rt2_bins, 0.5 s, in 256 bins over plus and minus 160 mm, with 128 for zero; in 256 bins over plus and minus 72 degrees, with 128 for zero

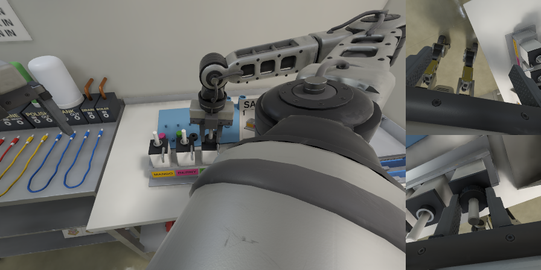R 232 -388 166, 0 0 -100, -90 -43 0, 35. L 396 -78 335, 0 0 -100, 0 -100 0, 110. Base. Head -61 46. Camera 80 -70 537, 34 -61 -72, -87 -49 0

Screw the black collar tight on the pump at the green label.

0 129 128 128 128 128 127 139 128 128 128 128 128 128 0 128 128 128 128 128
